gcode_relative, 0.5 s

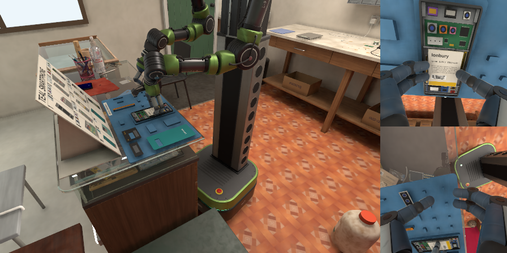R 336 -225 34, 0 0 -100, -94 34 0, 31, tips 0 -25 130, 12 24 130, -12 23 131. L 442 -32 17, 0 -1 -100, -24 -97 1, 45, tips 0 30 130, 12 -32 131, -12 -32 131. Base. Camera 862 657 501, -54 -60 -59, -73 69 -3

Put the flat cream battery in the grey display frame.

T1 G91 G1 X0.0 Y0.0 Z0.0 A0.0 B0.0 C0.0 S31.8
T2 G91 G1 X0.0 Y0.0 Z0.0 A0.0 B0.0 C0.0 S50.9
T2 M100 (thumb) 0.0 7.0 2.9
T2 M100 (index) 0.0 -5.2 3.7
T2 M100 (middle) 0.0 -5.4 3.9
